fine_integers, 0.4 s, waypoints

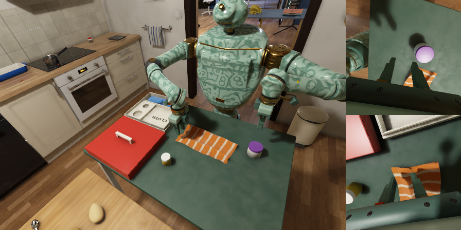R 538 -63 61, 1 0 -100, -100 0 -1, 35. L 396 274 133, 0 -1 -100, 100 2 0, 37. Base. Camera 1042 294 681, -61 -47 -64, -54 83 -10
53789,-6334,6070,-22138,22196,-15,3462,39566,27381,13331,22010,22393,-96,3661,0,0,0

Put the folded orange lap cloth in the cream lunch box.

53071,-3644,6390,-25312,18428,100,5808,39576,27375,13318,22023,22380,-104,3661,-19,-22,1
